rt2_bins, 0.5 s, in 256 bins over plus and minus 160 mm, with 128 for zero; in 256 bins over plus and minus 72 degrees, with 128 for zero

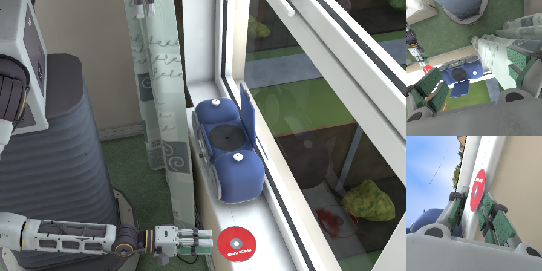R 491 -486 22, 97 -17 -15, -15 3 -99, 30. L 430 -3 530, 0 0 -100, 0 100 0, 112. Camera 339 -1112 1101, 16 69 -70, 97 -24 -1

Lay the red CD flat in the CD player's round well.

0 125 129 114 126 114 128 186 128 128 128 128 128 128 0
